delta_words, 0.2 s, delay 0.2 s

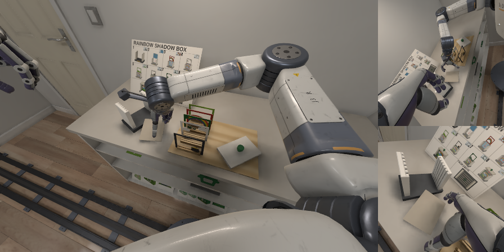R -132 400 359, -18 97 -17, -3 17 99, 96, tips 20 -9 124, 23 119 114, 3 120 116, -9 33 67, -17 29 81. L -368 142 246, 0 100 0, -87 0 -50, 21, tips 15 -29 125, 23 -64 126, 6 -65 126, -10 -40 66, -22 -39 59. Base. Camera 472, 0 75 66, 100 0 0

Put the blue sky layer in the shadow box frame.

R left 1 down 4 away 1t500500500i500500500m500500500r500500501l502501500 L right 3 down 5 away 2 tipnear 1 ccw 4 tipleft 2 close 1t500499500i500501500m500501500r500500499l500500500
